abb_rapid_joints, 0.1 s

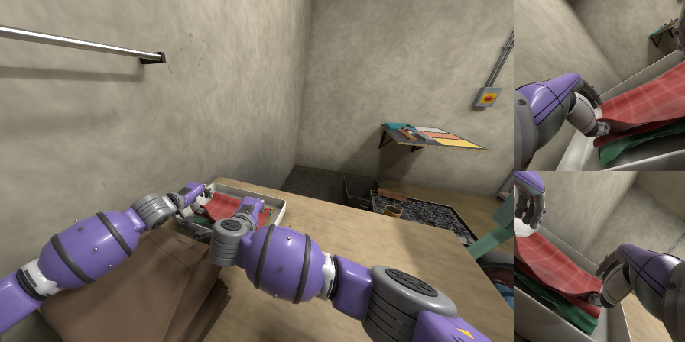R joints 95 3 -80 87 -9 -91 84, 634 80 66, 54 -9 -84, 83 -13 55, 39, tips 15 19 124, 21 74 125, 4 74 125, -13 74 122. L joints 75 51 -44 94 26 -33 39, 691 259 68, 54 -9 -84, -83 14 -55, 39, tips 15 -20 124, 21 -74 125, 4 -74 125, -13 -74 121. Torso joints 333. Base. Head 7 26. Camera 203 11 445, 89 11 -44, 12 -99 0
T_ROB_R: MoveAbsJ [94.8,3.2,-79.5,86.8,-8.8,-90.7,83.7], vmax, fine, tool0;
T_ROB_R: g_MoveTo 39.4;
T_ROB_R: Set_thumb [15.1,19.2,124.0];
T_ROB_R: Set_index [21.1,73.6,125.2];
T_ROB_R: Set_middle [3.9,73.5,125.2];
T_ROB_R: Set_ring [-12.6,73.9,122.0];
T_ROB_L: MoveAbsJ [74.6,51.3,-43.7,94.3,26.0,-33.2,38.8], vmax, fine, tool0;
T_ROB_L: g_MoveTo 39.1;
T_ROB_L: Set_thumb [15.0,-19.6,124.3];
T_ROB_L: Set_index [20.8,-73.6,125.3];
T_ROB_L: Set_middle [4.4,-73.7,125.3];
T_ROB_L: Set_ring [-12.8,-73.7,121.4];
Set_torso [333.2];
Set_base [0.0,0.0,0.0];
Set_head [6.8,25.8];

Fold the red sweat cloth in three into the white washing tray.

T_ROB_R: MoveAbsJ [94.8,3.7,-79.3,88.5,-8.7,-91.9,83.3], vmax, fine, tool0;
T_ROB_R: g_MoveTo 38.9;
T_ROB_R: Set_thumb [15.0,19.2,124.0];
T_ROB_R: Set_index [20.8,73.1,125.0];
T_ROB_R: Set_middle [3.6,74.2,124.7];
T_ROB_R: Set_ring [-12.5,74.3,121.9];
T_ROB_L: MoveAbsJ [74.6,52.2,-43.5,95.3,26.6,-33.5,38.9], vmax, fine, tool0;
T_ROB_L: g_MoveTo 38.6;
T_ROB_L: Set_thumb [15.1,-20.3,124.6];
T_ROB_L: Set_index [20.8,-73.3,125.4];
T_ROB_L: Set_middle [4.3,-73.2,125.4];
T_ROB_L: Set_ring [-12.7,-73.3,121.5];
Set_base [-0.1,0.0,0.0];
